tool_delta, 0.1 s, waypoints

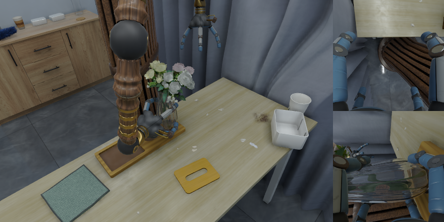R -46 699 845, 51 16 85, -66 70 27, 125, tips 0 -71 178, 76 -2 179, -3 74 179, -67 2 179. L 167 583 1311, 0 96 -29, -11 -29 -95, 195, tips 0 110 179, 110 0 179, 0 -110 179, -110 0 179. Base. Camera 806, -4 63 77, 100 6 0

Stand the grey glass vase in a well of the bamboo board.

R504503500500500501485t499524496i454521488m521457488r539479487 L500500500502500500500 B500500500
